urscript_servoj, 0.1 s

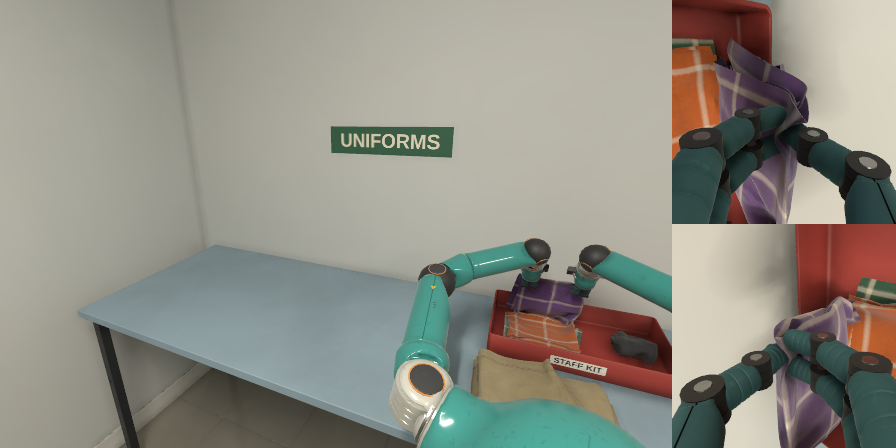R joints 134 44 -82 64 66 -67 -123, 792 -70 177, 74 0 -67, -67 0 -74, 0, tips 0 -6 146, 12 8 146, -12 9 148. L joints 133 43 -79 66 -117 69 58, 787 66 175, 74 0 -67, 67 0 74, 0, tips 0 7 145, 12 -6 146, -12 -5 147. Torso joints 304. Base. Camera -453 102 735, 83 45 -32, 47 -88 -3
servoj([2.3467, 0.7602, -1.4361, 1.1252, 1.1571, -1.1621, -2.1508]) # right
rq_move(255) # right
set_thumb([0.000, -0.006, 0.146]) # right
set_index([0.012, 0.008, 0.146]) # right
set_middle([-0.012, 0.009, 0.148]) # right
servoj([2.3158, 0.7565, -1.3760, 1.1526, -2.0375, 1.2052, 1.0094]) # left
rq_move(255) # left
set_thumb([0.000, 0.007, 0.145]) # left
set_index([0.012, -0.006, 0.146]) # left
set_middle([-0.012, -0.005, 0.147]) # left
set_torso([0.304])
set_base([0.000, 0.000, 0.0000])

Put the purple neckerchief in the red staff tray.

servoj([2.3469, 0.7634, -1.4305, 1.1320, 1.1790, -1.1843, -2.1593]) # right
set_thumb([0.000, 0.009, 0.139]) # right
set_index([0.012, -0.002, 0.142]) # right
set_middle([-0.012, -0.004, 0.142]) # right
servoj([2.3155, 0.7596, -1.3700, 1.1594, -2.0141, 1.2249, 1.0034]) # left
rq_move(254) # left
set_thumb([0.000, -0.006, 0.138]) # left
set_index([0.012, 0.005, 0.142]) # left
set_middle([-0.012, 0.007, 0.142]) # left
set_base([0.000, 0.000, 0.0001])
